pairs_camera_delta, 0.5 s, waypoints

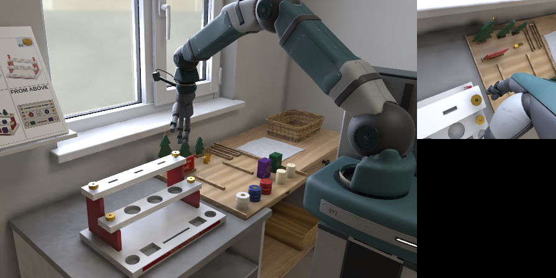R -97 -12 1137, -18 95 -27, 18 30 94, 96, tips 15 -12 123, 24 106 124, 6 107 126. Base. Camera 1439, 3 -94 -35

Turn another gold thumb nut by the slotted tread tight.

position x=-3 y=-11 z=+16 rotation rx=+2.3 ry=-56.8 rz=-20.9 thumb thumb_x=+0 thumb_y=+0 thumb_z=+1 index index_x=+0 index_y=+1 index_z=+0 middle middle_x=+0 middle_y=+0 middle_z=+0 | base forward=+0 left=+0 turn_left=+0.0
